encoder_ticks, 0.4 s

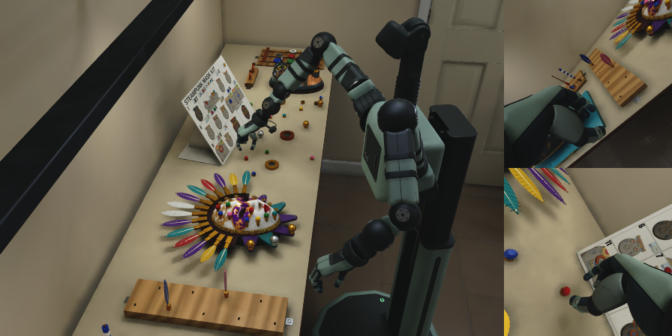R joints 145 54 -12 106 3 6 -54, 476 -442 56, 1 0 -100, 100 -2 1, 19, tips 13 17 104, 13 62 105, 5 36 63, -8 34 56. L joints 159 9 -70 123 -57 -18 -48, 354 437 240, 0 1 -100, -98 18 0, 27, tips 13 -20 104, 18 -58 105, 3 -59 105, -10 -59 102. Torso joints 768. Base. Camera 615 1317 1249, -7 -80 -59, -99 10 -1
3701,2666,1909,3249,2077,2115,1432,19,13,17,104,13,62,105,5,36,63,-8,34,56,3856,2151,1251,3445,1401,1843,1499,27,13,-20,104,18,-58,105,3,-59,105,-10,-59,102,768,0,0,2048

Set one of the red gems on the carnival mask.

3665,2672,1933,3239,2070,2128,1430,19,13,16,105,13,61,105,5,36,63,-8,34,56,3856,2153,1250,3445,1401,1843,1499,26,13,-19,104,18,-59,105,3,-59,105,-10,-59,103,768,0,0,2048
